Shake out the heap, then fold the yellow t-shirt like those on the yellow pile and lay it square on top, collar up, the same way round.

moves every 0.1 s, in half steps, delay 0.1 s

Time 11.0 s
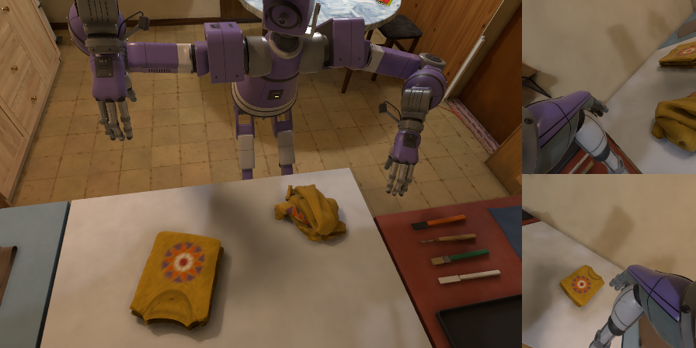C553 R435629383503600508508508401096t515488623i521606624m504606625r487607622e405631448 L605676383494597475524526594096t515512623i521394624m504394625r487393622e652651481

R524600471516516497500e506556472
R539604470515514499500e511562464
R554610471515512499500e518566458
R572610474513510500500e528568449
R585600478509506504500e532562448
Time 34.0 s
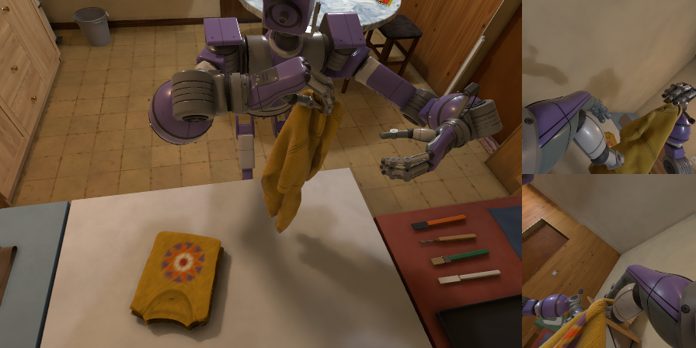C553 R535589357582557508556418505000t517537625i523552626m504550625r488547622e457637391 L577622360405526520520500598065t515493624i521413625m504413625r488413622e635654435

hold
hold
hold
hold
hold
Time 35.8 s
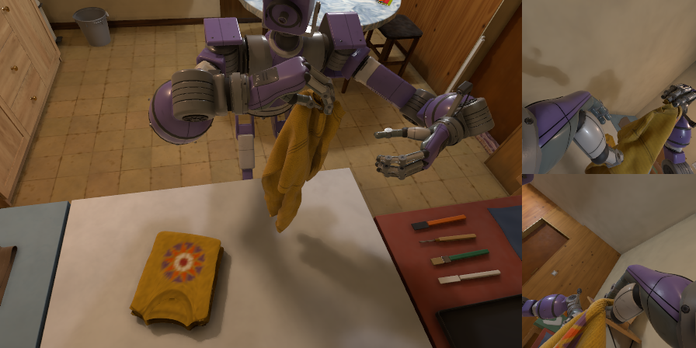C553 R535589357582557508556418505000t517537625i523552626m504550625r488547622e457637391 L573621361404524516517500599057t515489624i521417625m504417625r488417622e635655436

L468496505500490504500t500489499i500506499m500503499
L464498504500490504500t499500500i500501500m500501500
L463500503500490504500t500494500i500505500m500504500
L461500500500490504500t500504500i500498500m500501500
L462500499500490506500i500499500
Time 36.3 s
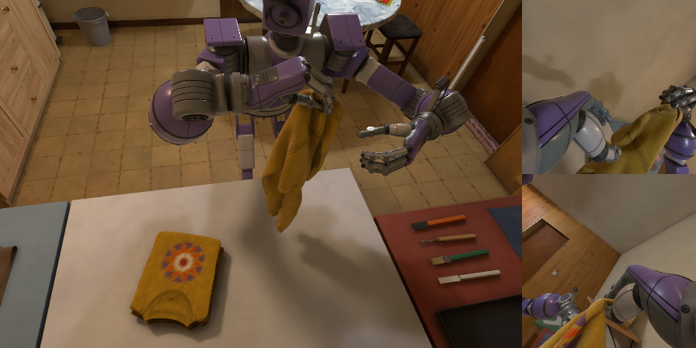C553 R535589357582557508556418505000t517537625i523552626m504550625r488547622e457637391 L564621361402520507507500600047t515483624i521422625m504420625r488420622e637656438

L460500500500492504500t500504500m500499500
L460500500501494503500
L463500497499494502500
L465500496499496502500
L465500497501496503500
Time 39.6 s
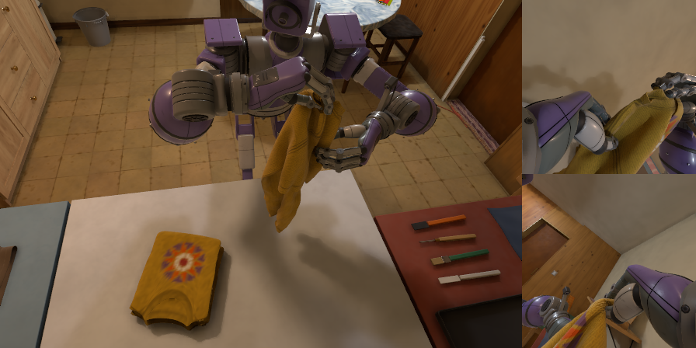C553 R535589357582557508556418505000t517537625i523552626m504550625r488547622e457637391 L541621358401514496496500600011t516467625i521440625m504443625r488442622e631655431

Lt499495500i500505500m500505500r500505500
Lt499495500i500505500m500505500r500505500
Lt500495500i500505500m500505500r500505500
Lt500494500i500505500m500505500r500506500
Lt500493499i500506499
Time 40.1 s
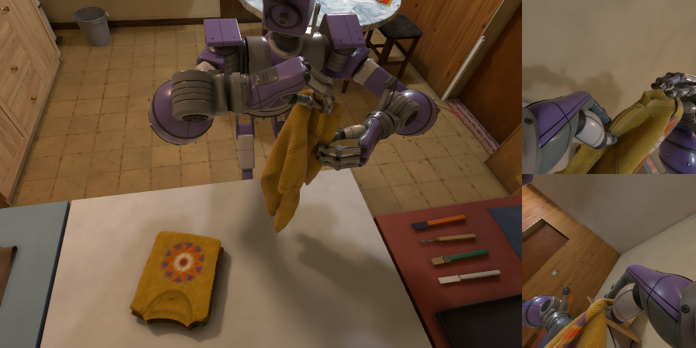C553 R535589357582557508556418505000t517537625i523552626m504550625r488547622e457637391 L541621358401514496496500600000t515462625i521447626m504450626r488450622e631655431

Lt500492499i500507498m500504499
Lt501490497m500504498
Lt502478492i499512495m500507496
Lt503467485i498519492m501511494
Lt504464482i497521490m501511493
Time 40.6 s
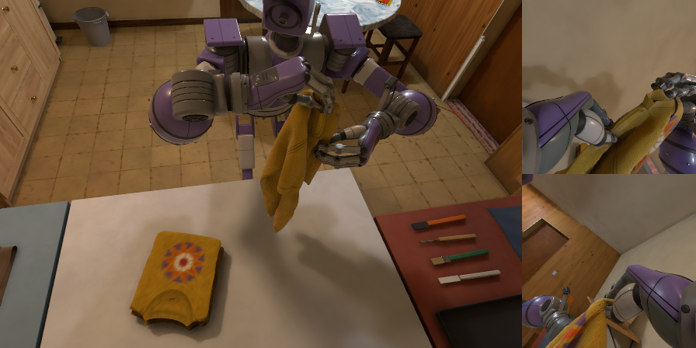C553 R535589357582557508556418505000t517537625i523552626m504550625r488547622e457637391 L541621358401514496496500600000t516461626i522448626m503451626r488453622e631655431

Lm502510494
Lm501511494
Lm498511494
hold
hold
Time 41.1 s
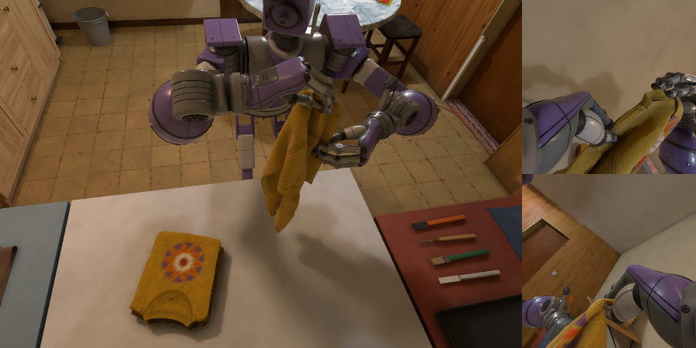C553 R535589357582557508556418505000t517537625i523552626m504550625r488547622e457637391 L541621358401514496496500600000t516460625i522448626m505452626r488453622e631655431

hold
hold
hold
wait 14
R498502499 L507496503500500496500
R498504499e490496503 L514492503496500492500
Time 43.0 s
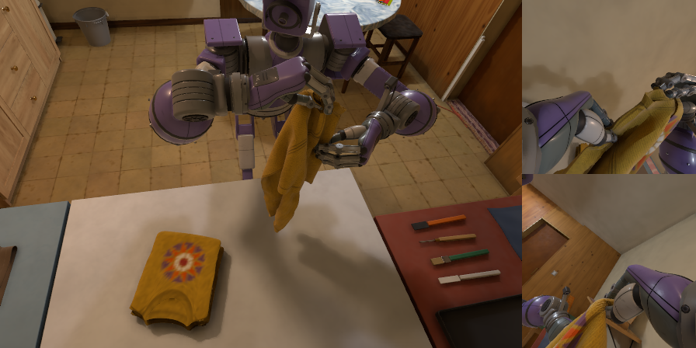C553 R535589357582557508556418505000t517537625i523552626m504550625r488547622e457637391 L541621358401514496496500600000t516460625i522448626m506452626r488453622e631655431

R497506501499502502500e490500503 L516490502495500492500
R496508500e490506505 L518488504495500492500
R496510499500502500500 L519486505495500490500
R498510499500502500500 L520486503493500489500
R498510499500504500500 L520484503493500489500
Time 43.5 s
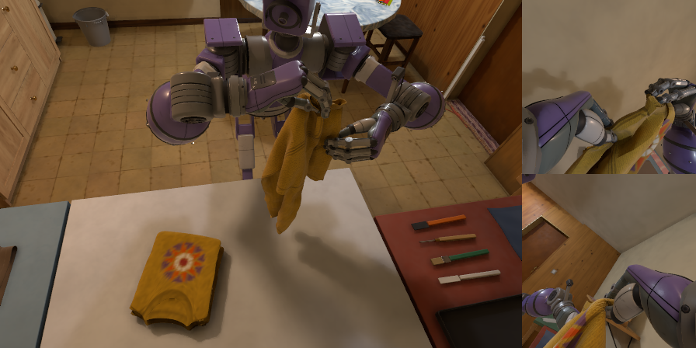C553 R534592357582557506557418504000t517537625i523552626m504550625r488547622e455638392 L546618360403523495496506600000t516460625i522448626m506452626r488453622e633652433

R498510499 L520484503494500487500
R497510501500502500500 L520480503492500486500
R499510502500504500500 L520480503492502486500
R500512500 L519478505492502486500
R500512500501502503500 L519476505492500486500
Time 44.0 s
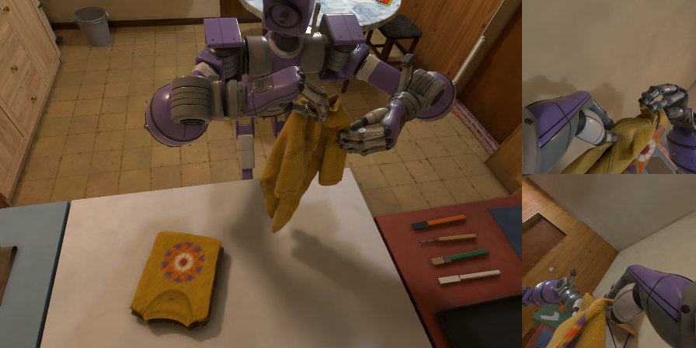C553 R534594357582557503557418502000t517537625i523552626m504550625r488547622e453640392 L552613360406534493498513599000t516460625i522448626m506452626r488453622e635647434

R500512500501502503500 L518476504492500486500
R502510501 L516476504493500485500
R502510501499502502500 L516474504493498485500
R502510501 L514474503492498486500
R504512501499502502500 L514472503492498486500
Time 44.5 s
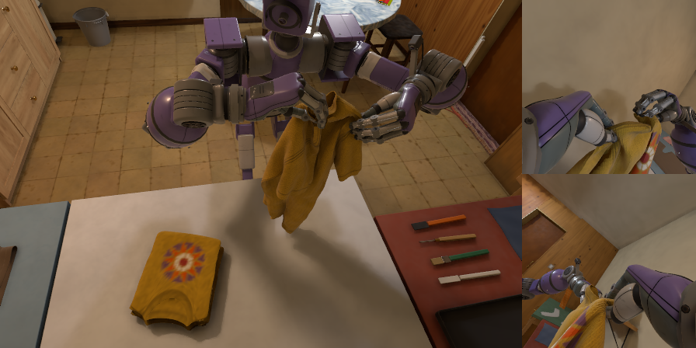C553 R534598357581558502558419501000t517537625i523552626m504550625r488547622e451642393 L557607361412546490499520598000t516460625i522448626m506452626r488453622e636641434

R504512501501502503500 L513472505492498486500
R504510501501502503500 L513472505492496486500
R504510501499502502500 L512472502492496486500
R506510502499502502500 L509470504492498486500
R506510502 L507470503494498487500
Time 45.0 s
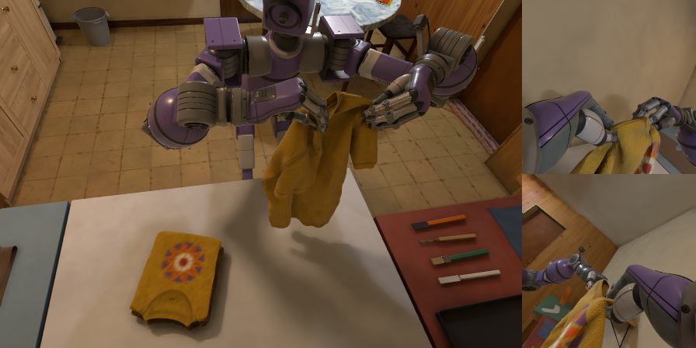C553 R535601357580560501560420500000t517537625i523552626m504550625r488547622e450644394 L560599362419556484500527596000t516460625i522448626m506452626r488453622e635634433

R504508500500502500500 L507472503494498487500
R504508500499502502500 L507472503494498487500e497472501
R506508502501502503500 L507474503495498490500e497474503
R506508502 L506476502495498492500e496476500
R506510502499502502500 L504478501495498492500
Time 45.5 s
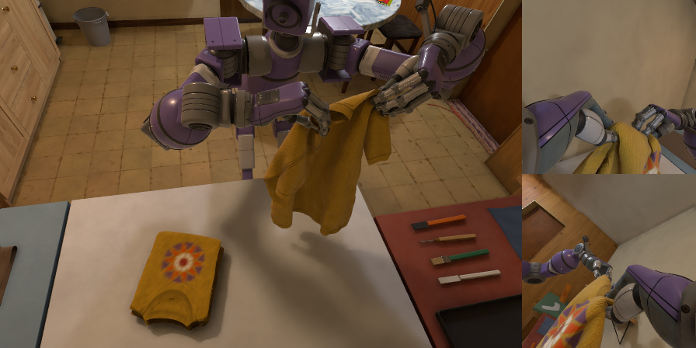C553 R537603358579561499561421499000t517537625i523552626m504550625r488547622e449645394 L563592363426564480501532595000t516460625i522448626m506452626r488453622e634627433

R504506501 L504478501495500492500
R502504501 L502488501498500495500
hold
hold
hold
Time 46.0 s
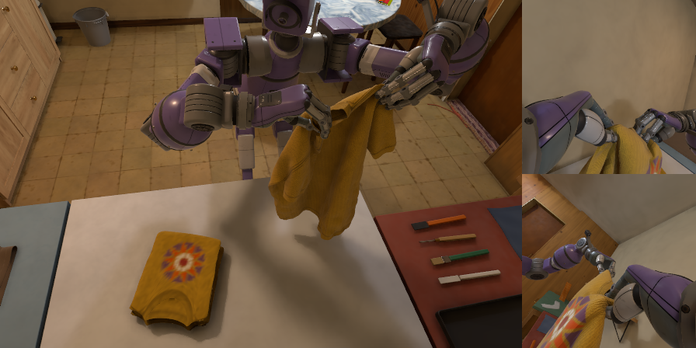C553 R537604358579561498561421499000t517537625i523552626m504550625r488547622e449646394 L563589363429567478502534594000t516460625i522448626m506452626r488453622e632623432

hold
hold
hold
hold
hold
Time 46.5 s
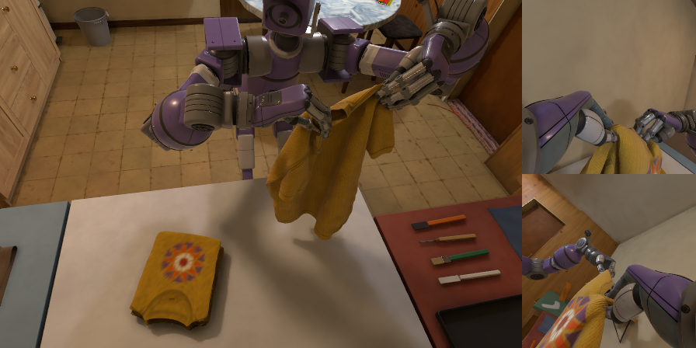C553 R537604358579561498561421499000t517537625i523552626m504550625r488547622e449646394 L563589363429567478502534594000t516460625i522448626m506452626r488453622e632623432

hold
hold
hold
hold
hold
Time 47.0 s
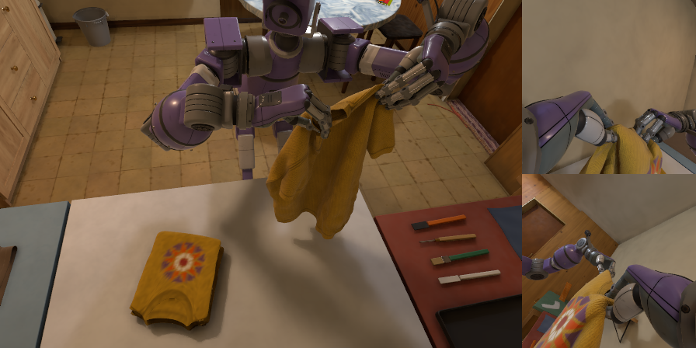C553 R537604358579561498561421499000t517537625i523552626m504550625r488547622e449646394 L563589363429567478502534594000t516460625i522448626m506452626r488453622e632623432

Rt502528487i497483492m501495496r499503501
Rt499506497i499506501m500512501r499514502
Rt498478500i499526500m500530501r499532502
Rt499468500i501532499m500534501r500533500
Rt500465500i500531498m500526499r501522499
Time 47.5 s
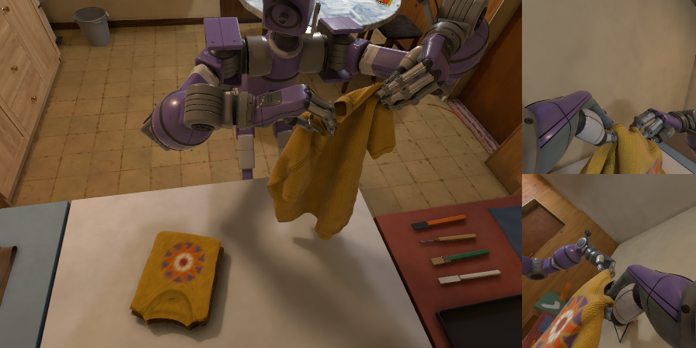C553 R537604358579561498561421499021t515531625i521566627m504568626r486568624e449646394 L563589363429567478502534594000t516460625i522448626m506452626r488453622e632623432

Rt500482499i500515498r501508498
Rt500495499i500504499r501506498
hold
Ri500499500
hold
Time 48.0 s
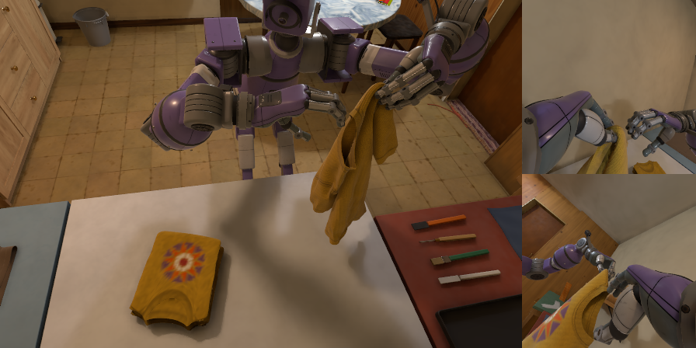C553 R537604358579561499561421499066t515506624i521587625m504587625r488586622e449646394 L563589363429567478502534594000t516460625i522448626m506452626r488453622e632623432

hold
hold
hold
hold
hold
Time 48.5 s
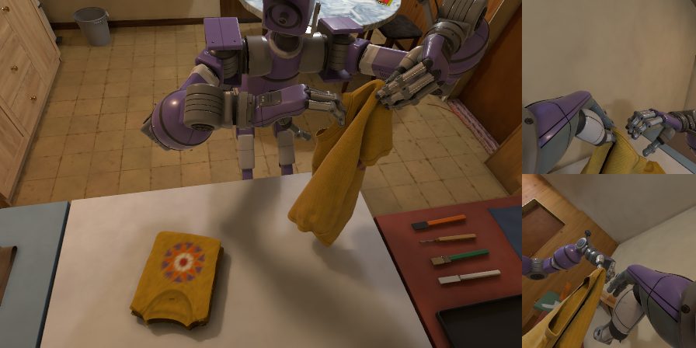C553 R537604358579561499561421499066t515506624i521587625m504587625r488587621e449646394 L563589363429567478502534594000t516460625i522448626m506452626r488453622e632623432

hold
hold
hold
R484502496500502500500
R466506494500504500500
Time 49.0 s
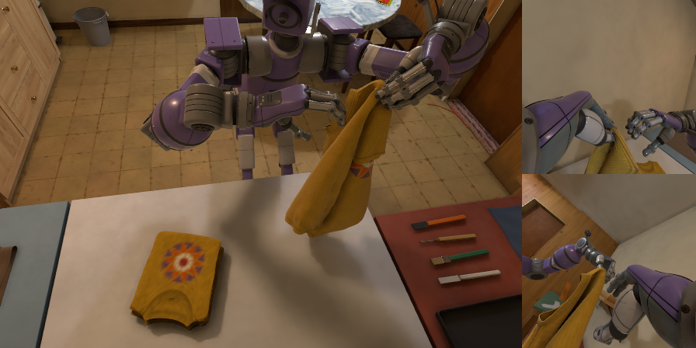C553 R537604358579561498561421499066t515506624i521587625m504587625r488587621e449646394 L563589363429566478502534594000t516460625i522448626m506452626r488453622e632623432

R457508495500504500500
R458508493500506500500
R462508492
R468508494502504501500e475502514
R479510494508504501500
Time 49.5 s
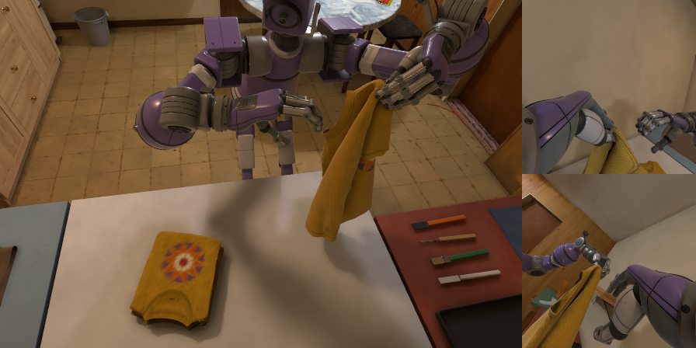C553 R526606356579561495561421496066t515506624i521587625m504587625r488587621e443648397 L563589363429566478502534594000t516460625i522448626m506452626r488453622e632623432

R483512494514504503500
R486516493516504504500
R486516493516504504500
R488516493518504504500
R488518493519506505500
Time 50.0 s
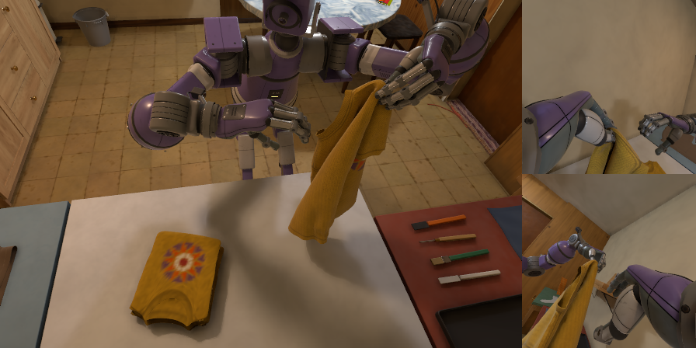C553 R522610354577564500563424483066t515506624i521587625m504587625r488587621e439648400 L563589363429566478502534594000t516460625i522448626m506452626r488453622e632623432

R488518493517506506500
R488520493517504506500
R489522494519504505500
R489524494521506506500
R490524492519506505500
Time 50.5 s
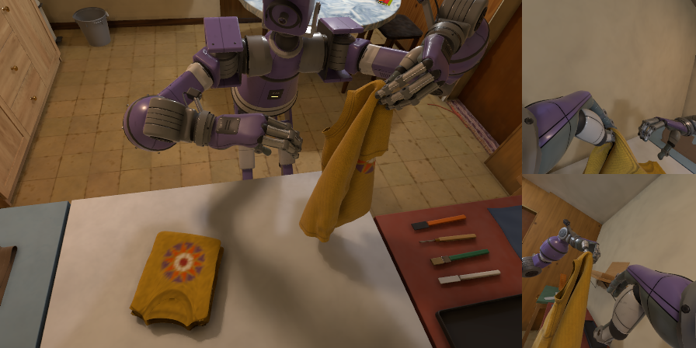C553 R518616352574567509565432467066t515506624i521587625m504587625r488587621e436648402 L563589363429566478502534594000t516460625i522448626m506452626r488453622e632623432

R492524493519504505500
R493524495522506504500
R495524496522506504500
R495524496521506506500e492494504
R498524495521506506500e492492504
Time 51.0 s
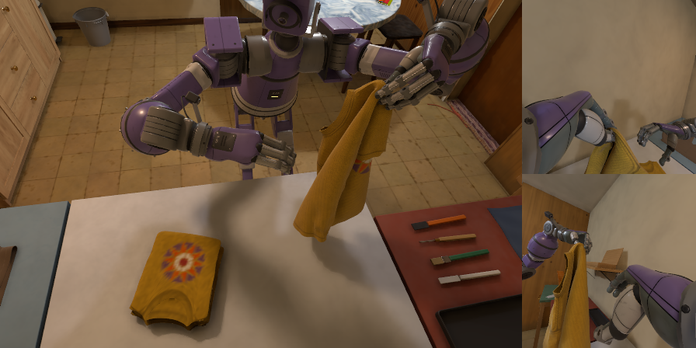C553 R516623351572567518566443451066t515506624i521587625m504587625r488587621e434648403 L563589363429566478502534594000t516460625i522448626m506452626r488453622e632623432

R499522497520506503500
R499520497520506503500
R499522497522506500500
R498520499521506495500
R500522500521506495500
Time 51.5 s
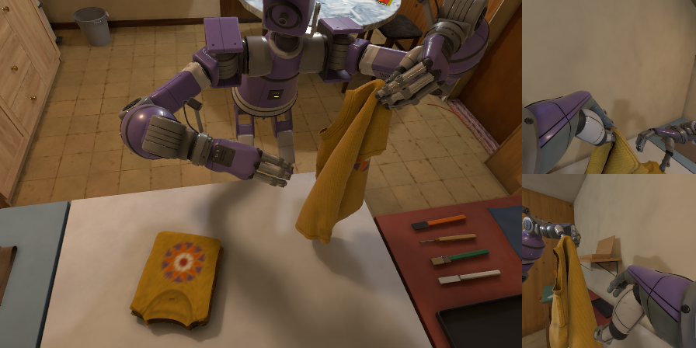C553 R516629351572564528564456437066t515506624i521587625m504587625r488587621e432648405 L563589363429566478502534594000t516460625i522448626m506452626r488453622e632623432

R501520498521506495500
R499520497519506494500
R498520499519506494500
R500518500521506495500
R502518501521506495500
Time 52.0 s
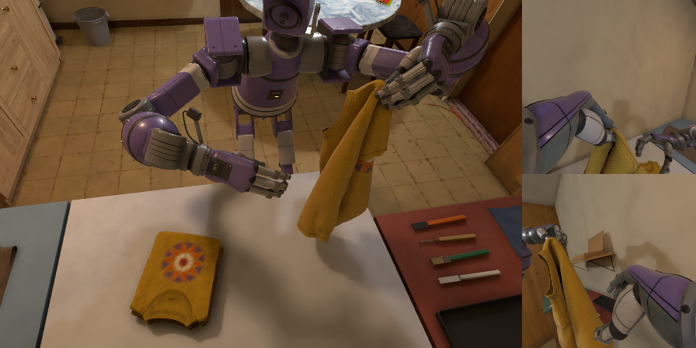C553 R516634351577554535557466425066t515506624i521587625m504587625r488587621e430651407 L563589363429567478502534594000t516460625i522448626m506452626r488453622e632623432

R502518501518506496500
R501518498517506496500
R500516500517506496500
R500516500518504496500
R502516501518504496500
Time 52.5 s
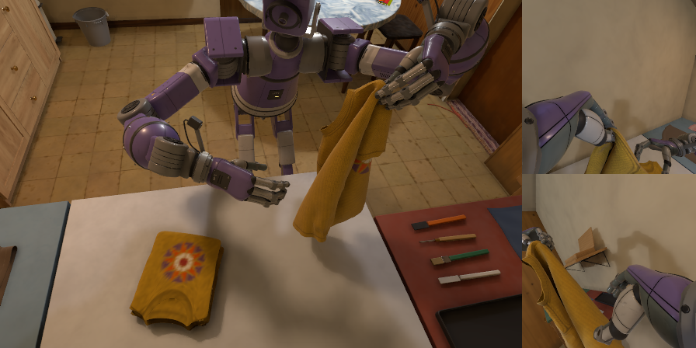C553 R516638351581543540552479417066t515506624i521587625m504587625r488587621e428654409 L563589363429567478502534594000t516460625i522448626m506452626r488453622e632623432

R503516499517506496500
R502514501515506495500e490500509
R502514501515504495500
R502510501514504497500
R504512501514504497500
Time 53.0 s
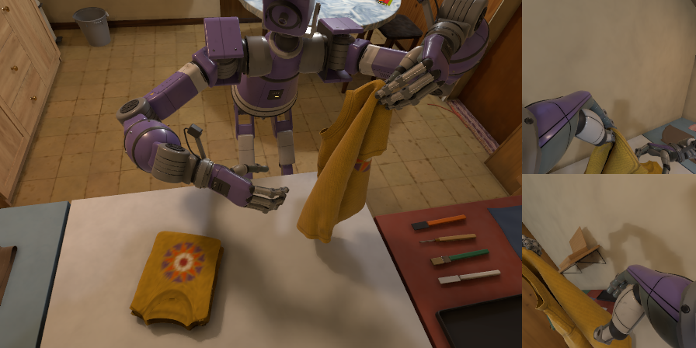C553 R517642351584534542548489413066t515506624i521587625m504587625r488587621e427655411 L563589363429567478502534594000t516460625i522448626m506452626r488453622e632623432

R504512501514504497500
R504510500514504497500
R504508500512504496500
R502508501510504497500
hold
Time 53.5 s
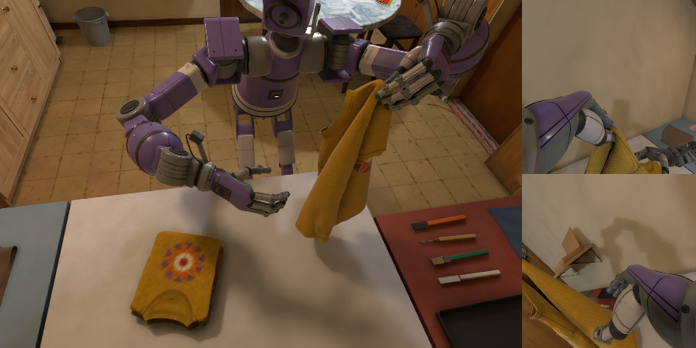C553 R518644351587526542544499410066t515506624i521587625m504587625r488587621e426656412 L563589363429567478502534594000t516460625i522448626m506452626r488453622e632623432

hold
R500500500
hold
hold
hold
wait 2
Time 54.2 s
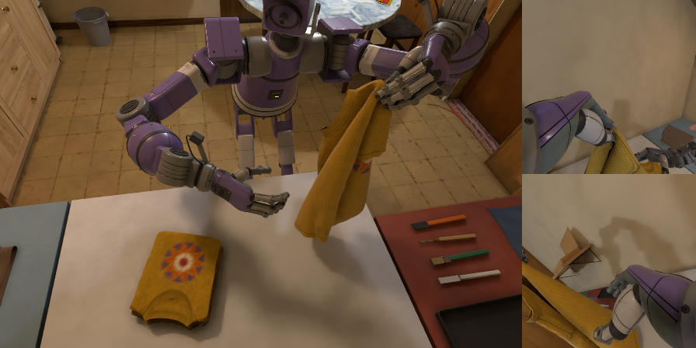C553 R518645351587526542543500410066t515506624i521587625m504587625r488587621e426656412 L563589363429567478502534594000t516460625i522448626m506452626r488453622e632623432

hold
hold
hold
hold
hold
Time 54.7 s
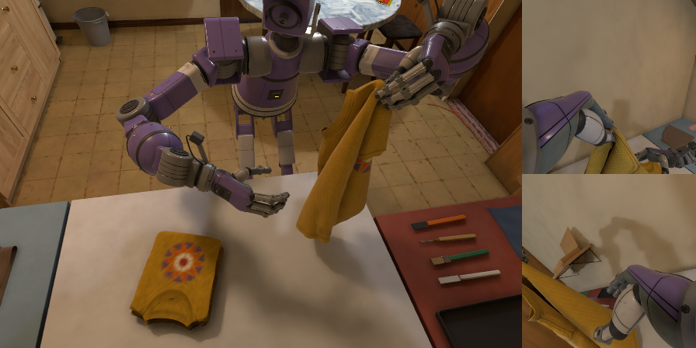C553 R518645351587526542543500410066t515506624i521587625m504587625r488587621e426656412 L563589363429567478502534594000t516460625i522448626m506452626r488453622e632623432

hold
hold
hold
hold
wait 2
R503502514501504498500t500503500i500498500m500498500r500498500
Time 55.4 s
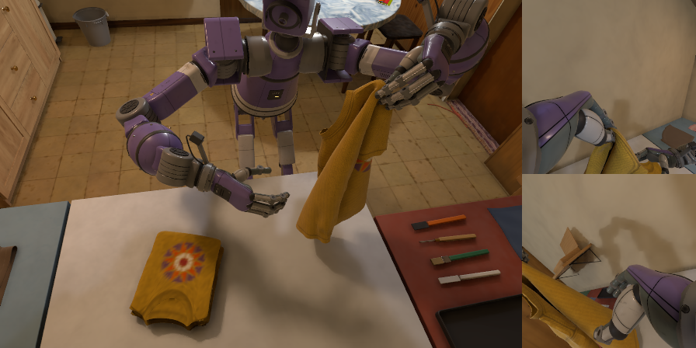C553 R518645351587526542543500410066t515506624i521587625m504587625r488587621e426656412 L563589363429567478502534594000t516460625i522448626m506452626r488453622e632623432

R509506527501506496500t500509500i500492500m500493500r500493500
R511506534501508496500t500513500i500488500m500488500r500488500
R513506535501510496500t500505500i500498500m500499500r500495500
R515508535501510496500t501514499i500493500m500497500r500495500
R518510537504510495500t500501500i500497500m500497500r500497500
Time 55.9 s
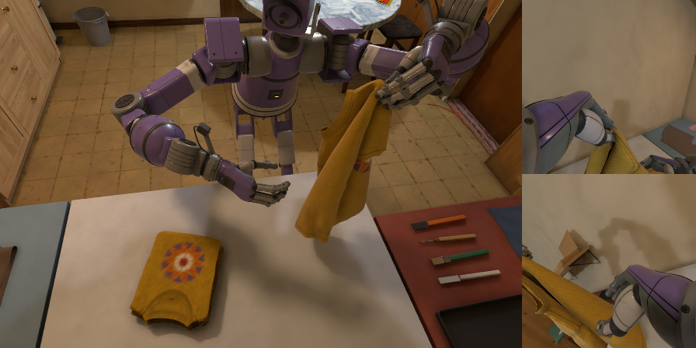C553 R522646360591522535536500407048t515517624i521579625m504580625r488578621e420655419 L563589363429566478502534594000t516460625i522448626m506452626r488453622e632623432

R520508537502512494500t500502500i500495500m500495500
R523508536502512494500t500498501i500499500m500499500
R526508533502512494500t501511498i500494499m500498499
R527508530502514494500t500500501i500499500m500499500
R524506522502512494500t500498500i500501500m500498500
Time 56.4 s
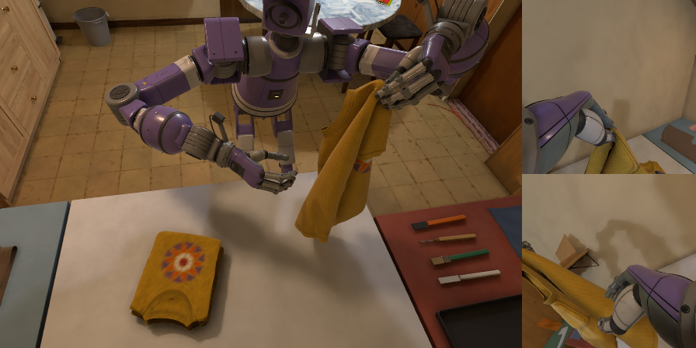C553 R528648368595517525525500403035t516524624i521572625m504576625r488575621e416652423 L563589363429566478502534594000t516460625i522448626m506452626r488453622e632623432

R523504519501508496500
R524504515501508496500
R530504511501508496500
R533504508501508496500
R536504507501508498500
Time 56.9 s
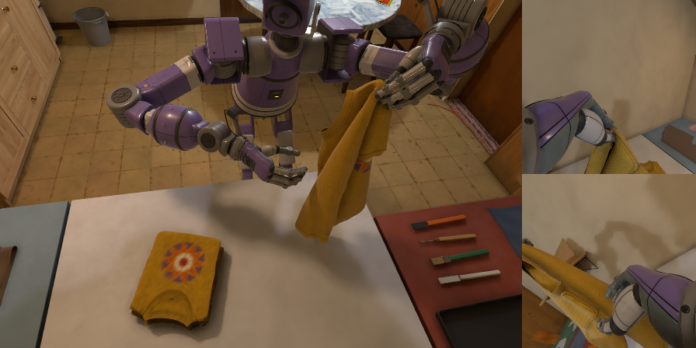C553 R536649372598513517517500401040t515519624i521575625m504574625r488575621e419657421 L563589363429567478502534594000t516460625i522448626m506452626r488453622e632623432

R536502507501506498500
R538502508501506498500e534542478
R538504506501506498500e536540479
R535502504499506497500e537540482
R535502504499506497500e539536482
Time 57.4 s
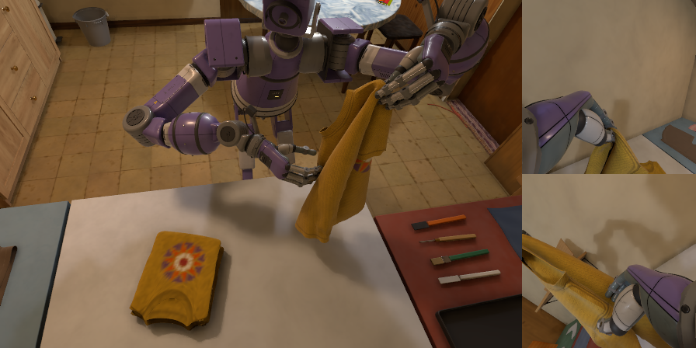C553 R546650374599511511511500401040t515519624i521575625m504574625r488575621e428668415 L563589363429567478502534594000t516460625i522448626m506452626r488453622e632623432

R532502506501504498500e538532484
R528502504501504498500e533526487
R516500502e520514493
Re507504498
hold
